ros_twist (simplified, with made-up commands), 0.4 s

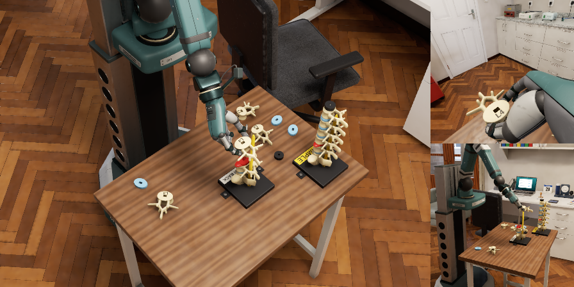R 569 -113 1031, 54 40 -75, 47 -87 -13, 23, tips 15 21 124, 15 73 125, 6 45 63. Base. Camera 1212 -777 2183, -47 42 -78, 66 75 0

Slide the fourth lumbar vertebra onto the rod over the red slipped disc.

twist: {linear: {x: -0.091, y: 0.109, z: 0.058}, angular: {x: -0.02, y: -0.07, z: 0.17}}
gripper: {position: 0.008}
thumb: {thumb_x: 0.000, thumb_y: 0.000, thumb_z: 0.000}
index: {index_x: 0.000, index_y: 0.000, index_z: 0.000}
middle: {middle_x: 0.000, middle_y: 0.000, middle_z: 0.000}
cmd_vel: {linear: {x: 0.000, y: 0.000}, angular: {z: 0.000}}
